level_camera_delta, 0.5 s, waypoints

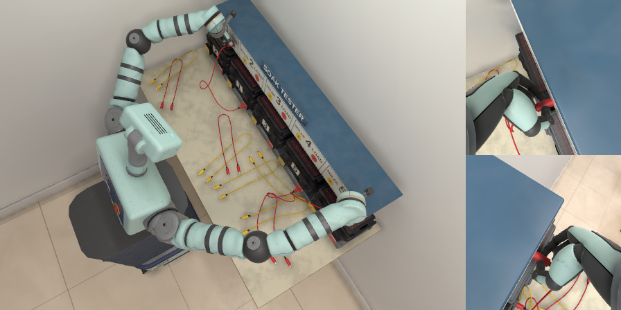R 397 1027 227, 1 79 62, 35 57 -74, 1, tips 14 29 90, 15 47 91, 5 37 53. L 15 1028 923, 63 75 -19, 47 -57 -67, 1, tips 13 -28 90, 15 -46 92, 6 -38 53. Base. Camera 1265, 2 93 38, 100 -2 0

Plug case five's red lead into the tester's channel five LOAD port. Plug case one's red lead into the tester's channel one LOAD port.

R509499504500502501499t504521488i506479481m500500501 L504500501500500500499t505479486i506522482m500500500 B500500500
